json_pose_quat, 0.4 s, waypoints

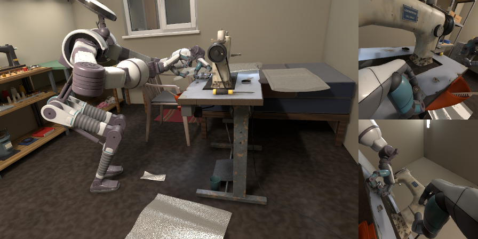R 700 -233 867, 86 -7 -51, 48 43 76, 13, tips 24 35 134, 26 82 135, 9 55 93. L 782 -61 763, -46 -49 -74, -74 68 1, 11, tips 24 -35 133, 26 -80 135, 9 -54 93. Base. Camera 522 -1602 1132, 6 92 -39, 99 -10 -8
{"right": {"position": [0.700, -0.233, 0.867], "rotation": [0.434, 0.478, 0.725, 0.241], "gripper": 0.013, "thumb": [0.024, 0.035, 0.134], "index": [0.026, 0.082, 0.135], "middle": [0.009, 0.055, 0.093]}, "left": {"position": [0.782, -0.061, 0.763], "rotation": [0.329, 0.378, -0.854, 0.140], "gripper": 0.011, "thumb": [0.024, -0.035, 0.133], "index": [0.026, -0.080, 0.135], "middle": [0.009, -0.054, 0.093]}, "base": [0.000, 0.000, 0.000]}

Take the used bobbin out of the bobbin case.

{"right": {"index": [0.026, 0.081, 0.135]}, "left": {"position": [0.782, -0.060, 0.762], "rotation": [0.329, 0.377, -0.854, 0.141], "thumb": [0.024, -0.036, 0.133], "index": [0.026, -0.081, 0.135], "middle": [0.009, -0.054, 0.094]}}
